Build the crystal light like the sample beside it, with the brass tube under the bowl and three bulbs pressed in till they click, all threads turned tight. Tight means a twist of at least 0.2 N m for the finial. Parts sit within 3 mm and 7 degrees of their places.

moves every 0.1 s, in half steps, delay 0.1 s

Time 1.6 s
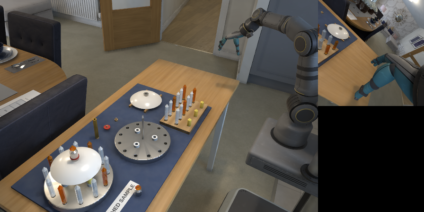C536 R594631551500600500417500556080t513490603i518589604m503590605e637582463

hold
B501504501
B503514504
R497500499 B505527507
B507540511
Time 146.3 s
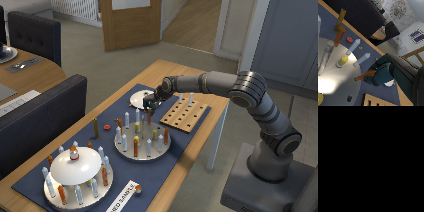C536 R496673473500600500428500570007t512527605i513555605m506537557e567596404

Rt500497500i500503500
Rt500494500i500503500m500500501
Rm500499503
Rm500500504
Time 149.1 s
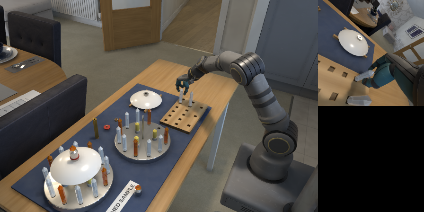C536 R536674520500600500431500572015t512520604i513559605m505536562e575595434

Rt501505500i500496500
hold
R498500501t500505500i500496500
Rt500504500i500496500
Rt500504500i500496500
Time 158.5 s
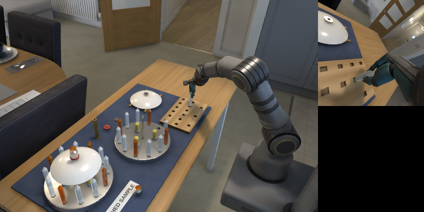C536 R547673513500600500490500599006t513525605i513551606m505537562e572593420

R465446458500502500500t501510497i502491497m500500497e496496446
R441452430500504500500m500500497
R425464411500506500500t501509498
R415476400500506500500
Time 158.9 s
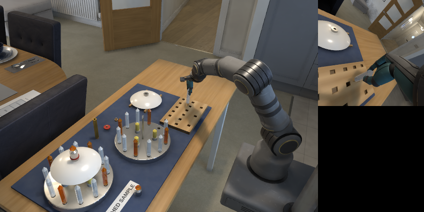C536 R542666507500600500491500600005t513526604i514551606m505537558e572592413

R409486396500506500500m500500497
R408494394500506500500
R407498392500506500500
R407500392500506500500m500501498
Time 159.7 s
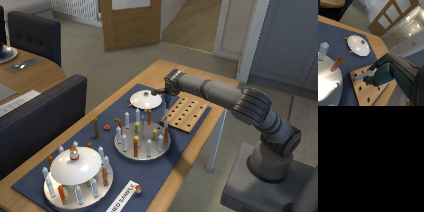C536 R512664473500600501498499600006t513526605i514551606m505538553e565602388

R461526455500502500500
R481522477
hold
hold
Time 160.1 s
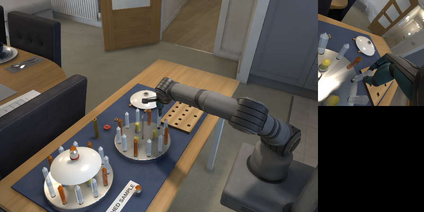C536 R507668467500600501499499600006t513526605i514551606m505538553e564606385

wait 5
R501500504
hold
hold
R501500504t502509497i500491497
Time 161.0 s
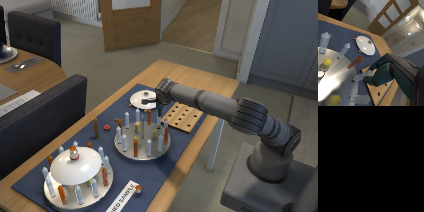C536 R507668467500600501499499600006t513526605i514551606m505538553e564606385

R504500505
R504504505
R503506503
R503510501
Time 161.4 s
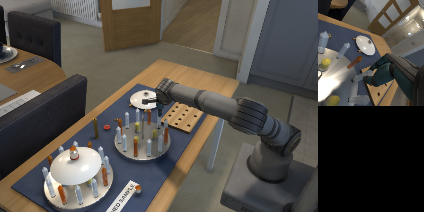C536 R508668467500600501499499600005t514526604i513551605m506538553e564606385

R501512502
R501512502
R501514502
R500514500
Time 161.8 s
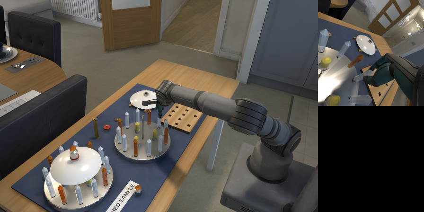C536 R508670467500600501499499600005t514526604i513551605m506538553e563606385

R500514500
hold
R501506502
hold
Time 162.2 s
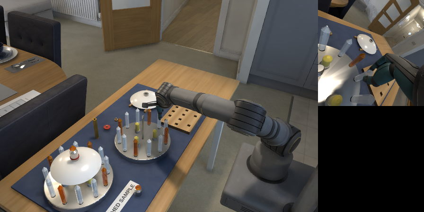C536 R508672467500600501499499600005t514526604i513551605m506538553e563607385

hold
hold
Rt500507498i501494498
Rt500502500i500498500
Rt500499500i500501500
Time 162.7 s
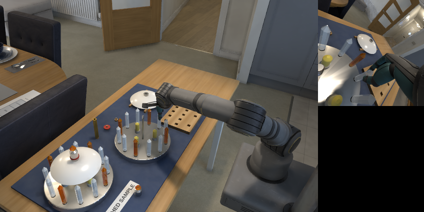C536 R508672467500600501499499600006t514526604i513551606m506538553e563607385

Rt500499500
Rt500498500i500501500
Rt500498500i500502500
Rt500495500i500507500m500500501
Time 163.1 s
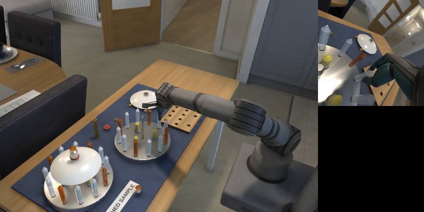C536 R508672467500600501499499600009t514524605i513553606m506538553e563607385

Ri500506500m500501503
Rt500498500m500499506
Rm500500505
R501496502t499500500m500499503
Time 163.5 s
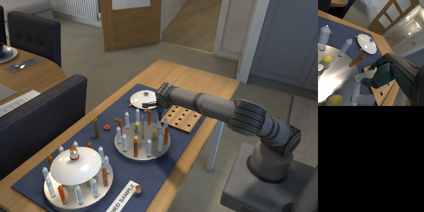C536 R508672467500600501499499600015t513520605i513559606m506537557e563607385

R501480502m500500502
R501458502e507492497
R499426503m500500502
R500398500
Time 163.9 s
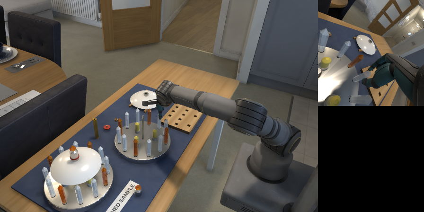C536 R508669467500600501499499600016t513520605i513559606m506537560e563606385

R501380502
R501376502m500500501
R501394504
R501420502m500500501
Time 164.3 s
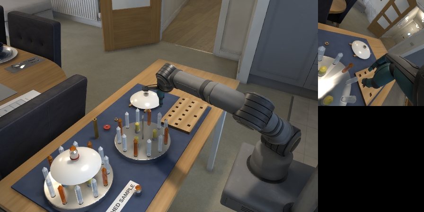C536 R508649467500600501499499600016t513520605i513559606m506537562e567601386

R501452502
R501474502
hold
hold
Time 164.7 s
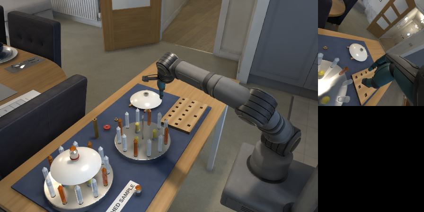C536 R508643467500600501499499600016t513520605i513559606m506537562e568599387

hold
R501500502
B501500500
B509503500
B523508500
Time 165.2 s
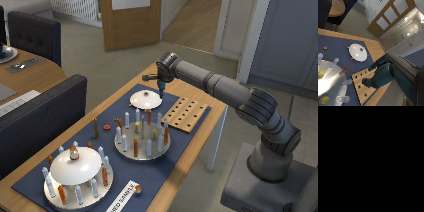C536 R508643467500600501499499600016t513520605i513559606m506537562e568599387

B538512499
B546514499
B545514499
B535511499
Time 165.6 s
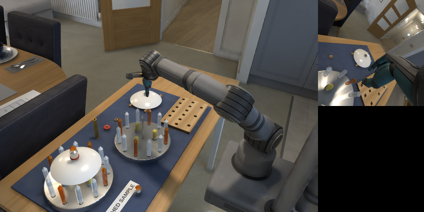C536 R488643471500600501499499600016t513520605i513559606m506537562e549599391

B519506500
hold
hold
hold
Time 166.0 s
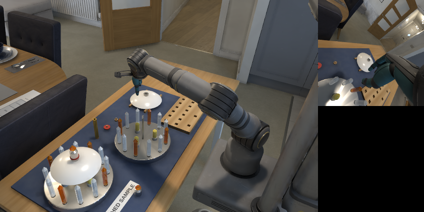C536 R484643472500600501499499600016t513520605i513559606m506537562e545599392

hold
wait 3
Rt500499500i500502500m500500501
Rt500492501i501510501m499501512
Rt500481501i502518501m498509529
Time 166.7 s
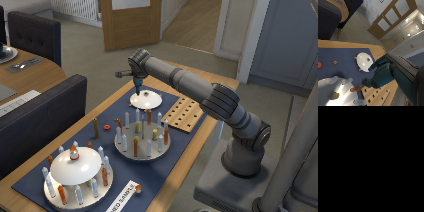C536 R484643472500600501499499600016t513520605i513560606m506537562e545599392

Rt500474499i505522499m499539539
Rt500478497i505520497m501550529
Ri505512497m502535512
Rm502521501
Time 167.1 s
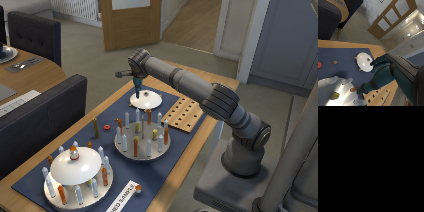C536 R484643472500600501499499600075t513493604i518586605m504577606e545599392

hold
Rt500499500
Rm500502500
hold
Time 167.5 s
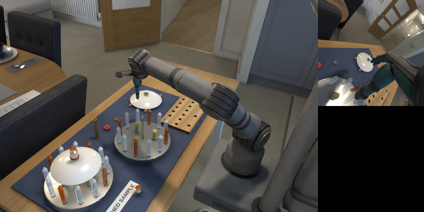C536 R484643472500600501499499600080t512489603i520589604m506590605e545599392

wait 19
R490488497500498500500t500511502i500489502m500494500
R477478492500492500500t500516502i500484502m500488500
R450474481500482500500t500515501i500485501m500488500
R425478473500470500500t500511500i500489500m500488500
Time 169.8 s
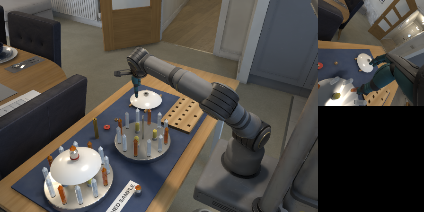C536 R481641471500600501495499600061t512503605i520574606m506580605e544599393

R408486467500460500500t500510500i500490500m500488500
R402492463500454500500t500512500i500489500m500488500
R402496463498452501500t500511500i500495500m500488500
R407498463498452501500t500503500i500494500m500495500
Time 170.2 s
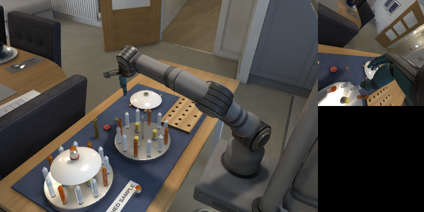C536 R467639465501600501473499596035t512516605i520563606m506565605e541601397

R409504464498450501500t500503500m500495500
R412512465499450503500t500503499i500497499m500498499
R415524468499450503500t501508498i500496499m500496499
R418538469499452503500t500501500i500499500m500499500
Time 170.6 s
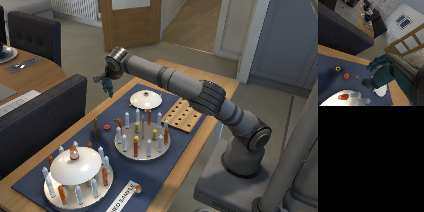C536 R454640460501600500452500588027t512519604i520559605m506561605e538602401

R428556474500452500500t500503500i500498500m500498500
R438572477500452500500t500498500i500501500m500499500
R452588482500452500500t500498500
R465594488499456503500i500502500
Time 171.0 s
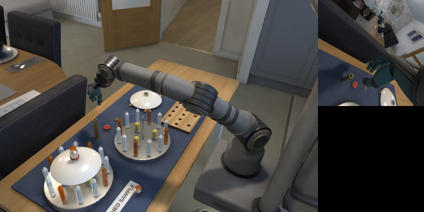C536 R442651455501600501429500570025t513521604i520558605m506559605e533607406

R480586493499466503500
R490568497498478501500
R496542500
R499522503
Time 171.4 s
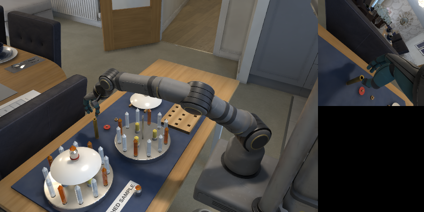C536 R439662454500600500419500559026t513520604i520559605m506559605e532608407

R501510502
hold
hold
hold
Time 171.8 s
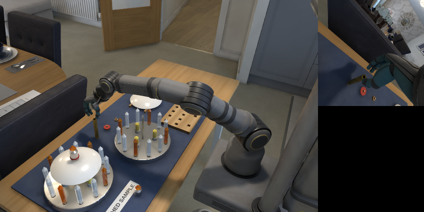C536 R439664454500600500419500558026t513520604i520559605m506559605e532608408

R504508500501500502500e500502489
R506520500
R506536500
R505544502
R503546501
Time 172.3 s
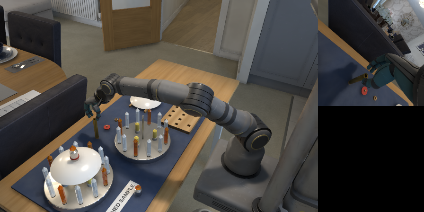C536 R440667454500600500419500558026t513520604i520559605m506559605e532609406

R501538502
R501526502
hold
hold
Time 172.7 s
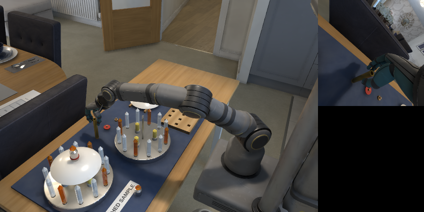C536 R440673454500600500419500558026t513520604i520559605m506559605e531610406

hold
hold
Rt500502500i500498500m500498500
Rt500504500i500496500m500496500
Rt500504500i500496500m500496500
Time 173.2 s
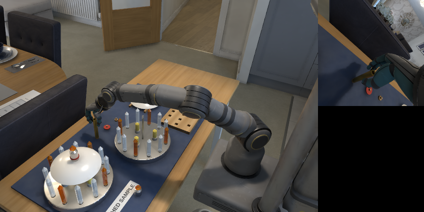C536 R440673454500600500419500558024t513521604i520558605m506558605e531610406

Rt500504500i500496500m500496500
Rt500503500i500496500m500496500
Rt500503500i500496500m500496500
Rt500503500i500495500m500496500
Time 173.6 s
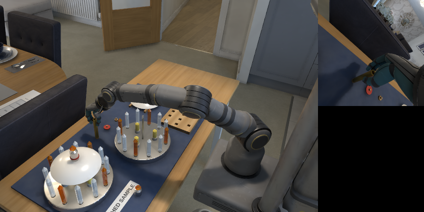C536 R440673454500600500419500558016t513525604i520553605m506553605e531610406

Rt500503500i500495500m500496500
Rt500499500i500495500m499500500
Ri500495500m500501500
Rt500501500i500499500m500499500
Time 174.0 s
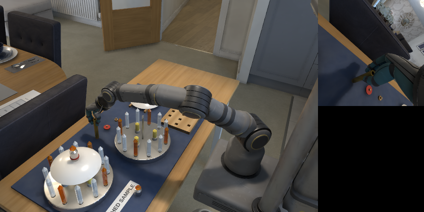C536 R440673454500600500419500558011t513526604i520548606m505551605e531610406

Rt500506499i499499499m500497499
R503498501t500507499i499499499m500496499
R503482501i499498499
R501462502t500506498i499497499m500496498
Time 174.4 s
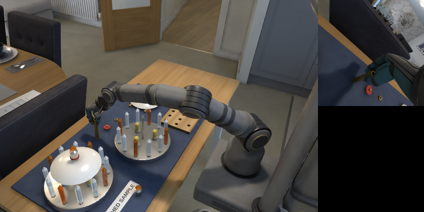C536 R440673454500600500419500558008t513527604i520547605m506550605e531610406

R501428502t500507498i499496499m500495498
R503400501t500508498
R509374501m499495498
R519360499t500510497i500496498m499494497
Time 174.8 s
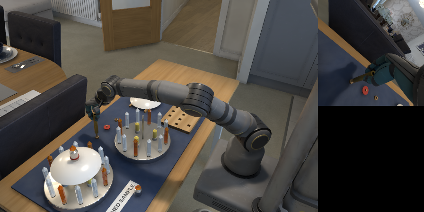C536 R440665454500600500419500558008t513528604i519546605m506550605e533608406

R532356499t501511496m499493497
R548358497
R571372494t500511496i499497499m500492497e563440486
R593388492e584430479
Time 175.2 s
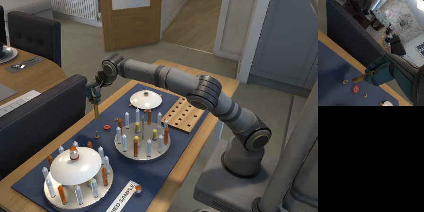C536 R445641453499600500419499558005t514529604i520544604m505550605e540599407

R618418489e610422475
R631446488e630422487
R620474490499498498500e626436499
R600494494
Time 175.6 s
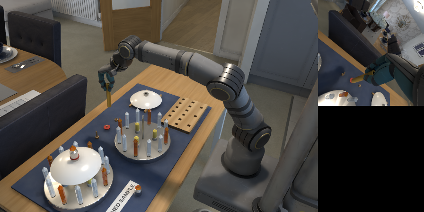C536 R462628451499600501419498558005t514529604i520544604m505550606e558587404

R581502494
R575502495499500498500e609466583
R573512494499500496500e616478651
R577518494t498510497i499498499m499491496e616496674
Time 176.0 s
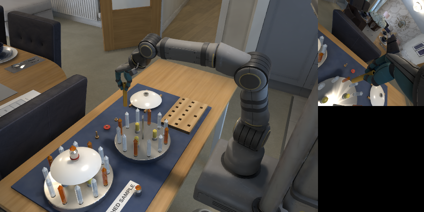C536 R476627450499600501418499558005t514529604i520544604m505550606e575581414

R578518496e606514652
R570512497503500501500
R557512497503500503500
R535516497
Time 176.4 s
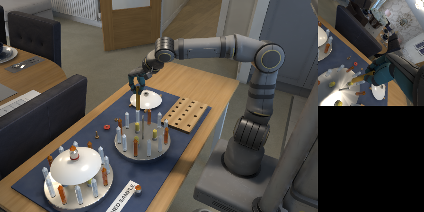C536 R487630449500600500418500558006t512529604i519544604m504550606e590583433

R519514499
hold
hold
hold
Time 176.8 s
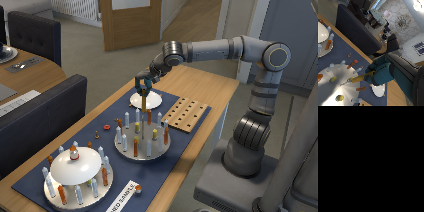C536 R491632448500600501418499558006t512529604i519544604m504550606e592583435

hold
hold
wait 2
R498502501i500499500m500490495
R497506499504500499500
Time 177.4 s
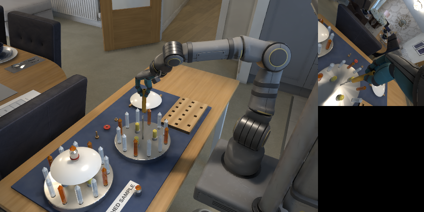C536 R491632448500600501418499558006t512529604i519545604m504550606e592583435

R497510497506500500500
R496514495508500499500
R494514496508500499500t498507498i500499500m500492496
R494514496508500499500
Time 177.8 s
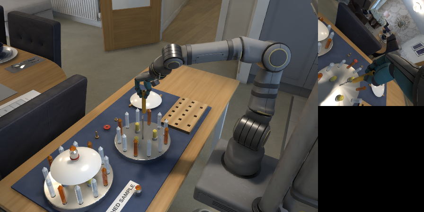C536 R490634448500600504418498557006t512529604i520545605m505550605e591583433

R495514498
R497514499i500501500
R501516502
R501516502
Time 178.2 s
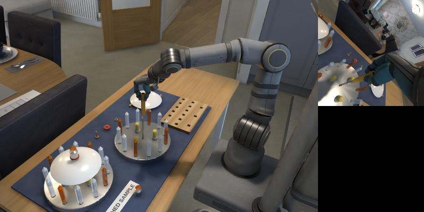C536 R489636447500600507418497557007t512528604i520545605m505550605e590582432

R501516502
R501514502
R499514503
R501500502i500499500
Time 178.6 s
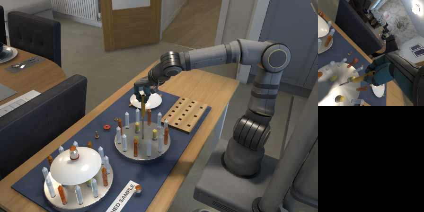C536 R490638447500600507418496557007t512528604i520546605m505549605e590582431

Rt499510497i500498500
hold
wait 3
R498498501t499509497i500500499
R498488501t499508497m500493497
